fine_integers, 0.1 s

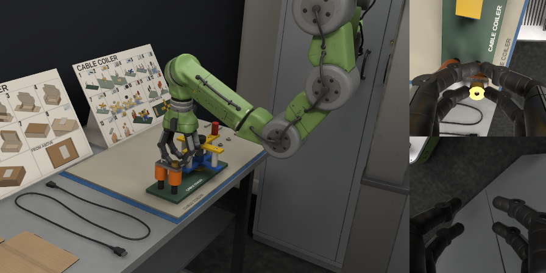R 118 -613 160, 0 1 -100, 65 -76 0, 36, tips 18 -26 147, 18 26 147, -18 26 147, -18 -26 147. L 416 165 123, 0 0 -100, -100 0 0, 0, tips 18 9 143, 18 -5 141, -18 -17 146, -18 15 145. Base. Camera -95 1259 737, 34 -85 -41, -91 -40 7
11759,-61294,16003,-29414,-10869,-86,3596,1828,-2596,14689,1842,2599,14671,-1842,2650,14661,-1842,-2622,14651,41617,16524,12265,22206,-22217,29,0,1818,922,14295,1842,-530,14131,-1842,-1661,14564,-1842,1519,14546,0,0,0

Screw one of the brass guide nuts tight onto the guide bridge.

11738,-61302,15996,-29416,-10870,-98,3598,1823,-2595,14693,1842,2585,14693,-1842,2680,14688,-1842,-2592,14643,40748,16719,12323,16618,-26647,4,0,1816,853,14218,1842,-422,14092,-1842,-223,13968,-1842,208,13973,-8,-4,1
